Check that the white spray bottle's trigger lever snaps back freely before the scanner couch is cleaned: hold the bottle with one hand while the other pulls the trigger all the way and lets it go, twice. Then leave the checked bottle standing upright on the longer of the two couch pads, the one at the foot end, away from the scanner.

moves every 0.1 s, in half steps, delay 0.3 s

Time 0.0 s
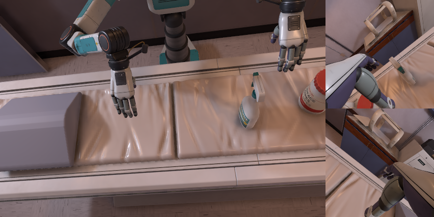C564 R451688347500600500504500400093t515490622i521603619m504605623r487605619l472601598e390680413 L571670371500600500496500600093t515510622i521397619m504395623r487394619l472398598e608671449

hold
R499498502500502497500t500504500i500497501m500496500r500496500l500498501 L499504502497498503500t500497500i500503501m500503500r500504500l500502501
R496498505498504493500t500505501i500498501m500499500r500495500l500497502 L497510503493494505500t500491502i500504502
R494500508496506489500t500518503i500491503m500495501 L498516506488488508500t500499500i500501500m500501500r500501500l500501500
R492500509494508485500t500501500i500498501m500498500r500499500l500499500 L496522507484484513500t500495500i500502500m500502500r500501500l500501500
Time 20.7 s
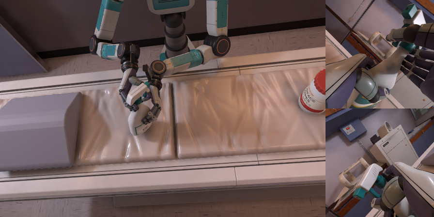C564 R455696349567522429428495431048t514514622i521578623m504575623r488582619l472589604e393732449 L449721346428510431432507573049t515485622i521421623m504421623r488422620l471425607e534735438

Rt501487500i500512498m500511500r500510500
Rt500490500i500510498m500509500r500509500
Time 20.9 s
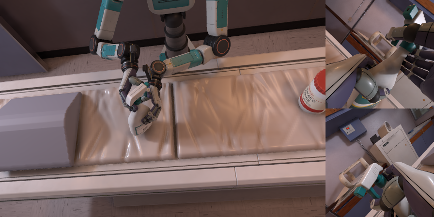C564 R455696349567522429428496431057t515511621i521582623m504582622r488588619l472593602e393732449 L449721346428510431432507573049t515485622i521421623m504421623r488422620l471425607e534735438

Rt500495500i500507498r500504500
Rr500502500
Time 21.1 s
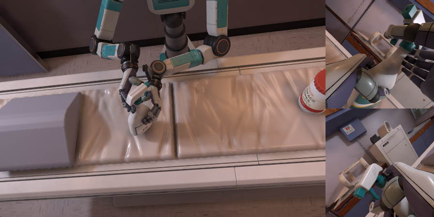C564 R455696349567522429428496431069t515505622i521588623m504590623r488594620l472599600e393732449 L449721346428510431432507573049t515485622i521421623m504421623r488422620l471425607e534735438

hold
Rr500499500 Lt505462485m500515496l501501500
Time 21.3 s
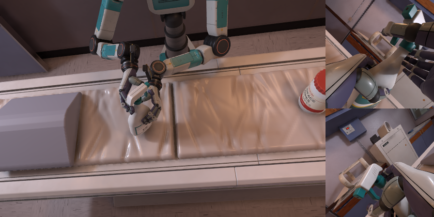C564 R455696349567522429428496431085t515496622i521596621m504597623r488601620l472601599e393732449 L449721346428510431432507573049t515485622i521421623m504421623r488422620l471425607e534735438

Rr500498500
hold
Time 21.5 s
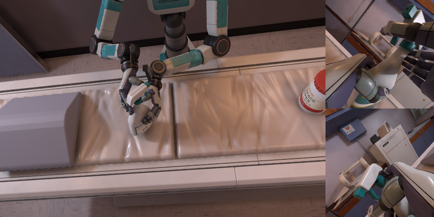C564 R455696349567522429428496431088t515496622i521598621m504598623r488601620l472601599e393732449 L449721346428510431432507573049t515485622i521421623m504421623r488422620l471425607e534735438

hold
R491496514501500498500t500498500i500502499m500503500r500502500
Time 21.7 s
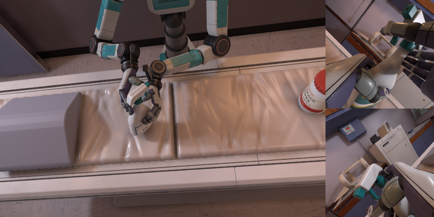C564 R455696349567522429428496431088t515496622i521598621m504599623r488601620l472601599e393732449 L449721346428510431432507573049t515485622i521421623m504421623r488422620l472425607e534735438

R481492529t500494500i500505498m500507500r500503501
R470486540m500506500r500505500l500501500
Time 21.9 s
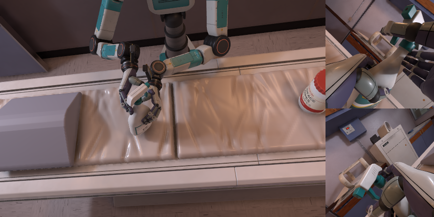C564 R455696349567522429428496431088t515496622i521598621m504599623r488600620l472601599e393732449 L449721346428510431432507573049t515485622i521421623m503421623r488422620l472425607e534735438

R459484544
R447484545e439474545 L500498500504500495500
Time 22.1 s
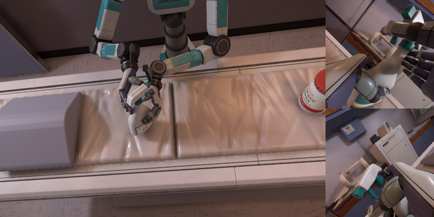C564 R454696351567522429428497431090t515495622i521599620m504600623r488601620l472601599e391732451 L449721346428510431432507573049t515485622i521421623m503421623r488422620l472425607e534735438

R440482544e432464550 L499502502506500492500
R445484535 L499504502506500489500
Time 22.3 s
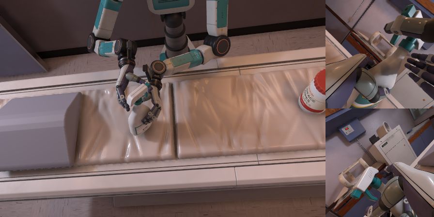C564 R450694355567522429428497431093t515490622i521603619m504605623r488604620l472601598e386730455 L449721346428510431432507573049t515485622i521421623m503421623r488422620l472425607e534735438

R454486527 L499506502507500488500
R466490519 L500504500509500489500
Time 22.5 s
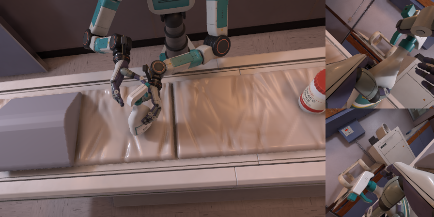C564 R444693360567522429427497431093t515490622i521603619m504605623r488605620l472602598e378726461 L449722346428513432432507573049t516485622i521421623m503421623r488422620l472425607e534734437

R476492514 L499504502508500491500
R486494507 L500506500505500491500
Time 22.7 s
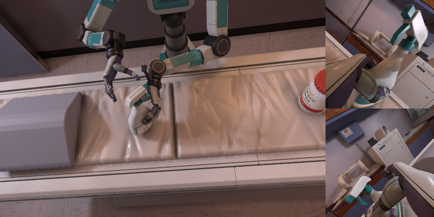C564 R439692363567522429428497431093t515490622i521603619m504605623r488605620l472602598e376725463 L448723346429516432432508573049t516485622i521421623m503421623r488422620l472425607e534734437

L500508500
L500508500501500498500
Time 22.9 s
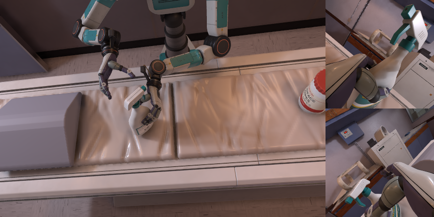C564 R435690365567522429428497431093t515490622i521603619m504605623r488605620l472602598e371721468 L448724346430523433433508573049t516485622i521421623m503421623r488422620l472425607e534733436

L500508503
L500504503
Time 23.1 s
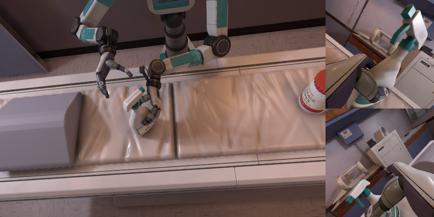C564 R434690366567522429428497431093t515490622i521603619m504605623r488605620l472602598e370721469 L448725346430525433433509573049t516485622i521421623m503421623r488422620l472425607e534733436

hold
hold
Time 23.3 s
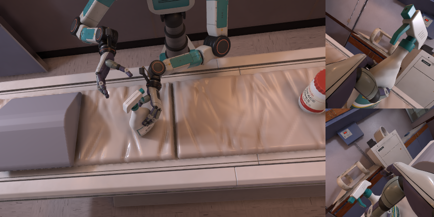C564 R434690366567522429428497431093t515490622i521603619m504605623r488605620l472602598e370721469 L448727346430526433433509574049t516485622i521421623m503421623r488422620l472425607e534733436

L502502501t501480495i499511499m501508498r500503500l500502500
Lt499500500i500501500m499500500r499500500l500499500
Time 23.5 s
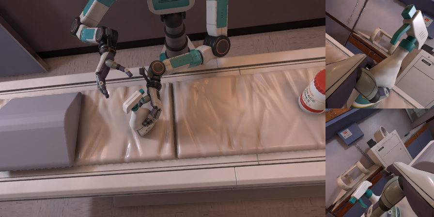C564 R434690366567522429428497431093t515490622i521603619m504605623r488605620l472602598e370721469 L448727346430526433433509574049t516485622i521420623m504421623r488422620l472425607e533734436

L502500501t500501500i500499500m500499500r500499500
Ll500498500
Lt500499499i500499500m500499500r500498500
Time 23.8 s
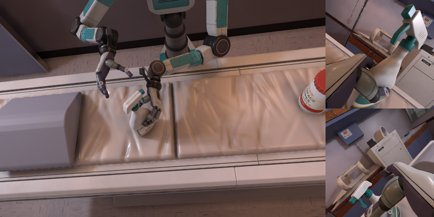C564 R434690366567522429428497431093t515490622i521603619m504605623r488605620l472602598e371721469 L448727346430526433433510574050t516485622i521420623m504421623r488422620l472425607e533734436

Lt500500499i500499500m500499500r500498500l500498500
Lt500504499i500495500m500495500r500495500l500495499
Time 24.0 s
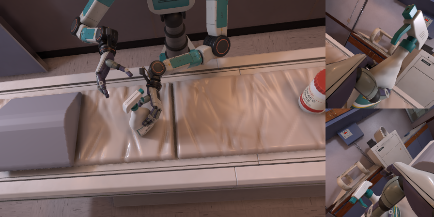C564 R434690366567522429428497431093t515490622i521603619m504605623r488605620l472602598e371721469 L448727346430526433433509574053t516488623i521419623m503420623r487421620l472424607e533734436

Lt499507500i500492500m500493500r500493500l500491498
Lt499509500i500490500m500490500r500490500l501490497
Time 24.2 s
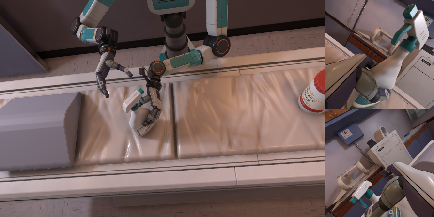C564 R434690366567522429428497431093t515490622i521603619m504605623r488605620l472602598e371721469 L448727346430526433433509574054t516488622i521419623m503419623r487421620l472423607e533734436

Li500491499m500491500r500491500l500491497
Li500496499m501495499l500493498
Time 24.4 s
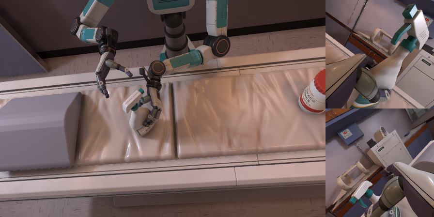C564 R434690366567522429428497431093t515490622i521603619m504605623r488605620l472602598e371721469 L448727346430526433433509573059t516490622i521416623m504417623r487418620l472420607e533734436

Lt499500500m501499500
L506498508t500503500i500497499m500497500r500496499l500495498
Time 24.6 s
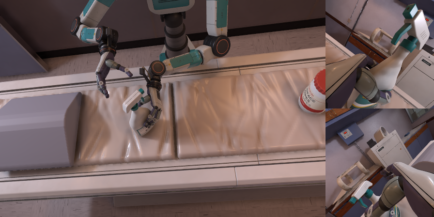C564 R434690366567522429428497431093t515490622i521603619m504605623r488605620l472602598e371721469 L448727346430526433433509573068t515494622i521411623m503412623r487413620l472414605e534734436

L519496521t500507500i500493498m500493500r500493499l500494497
L534494534t500510500i500491498m500490500r500493500l499493496e540508515
